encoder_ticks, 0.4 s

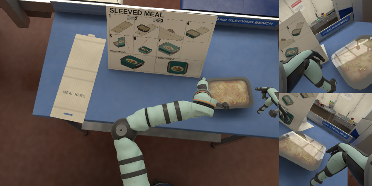R joints 102 41 -70 66 -110 68 -163, 678 -26 989, -13 28 -95, 95 31 -4, 60, tips 13 -11 103, 13 88 104, 5 36 63. L joints 87 62 -56 101 87 -99 118, 629 189 981, 11 -24 -97, -90 -43 0, 41, tips 13 -3 98, 13 -76 98, 5 -37 62. Torso joints 169. Base. Camera 245 331 1963, 27 10 -96, 37 -93 1
3210,2513,1257,2794,801,2826,198,60,13,-11,103,13,88,104,5,36,63,3036,2756,1412,3195,3041,926,3386,41,13,-3,98,13,-76,98,5,-37,62,169,0,0,2048

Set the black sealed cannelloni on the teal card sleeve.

3210,2512,1257,2791,801,2826,197,60,13,-10,103,14,89,104,5,36,63,3035,2755,1412,3193,3041,927,3384,41,13,-3,98,13,-76,98,5,-37,62,169,0,0,2048
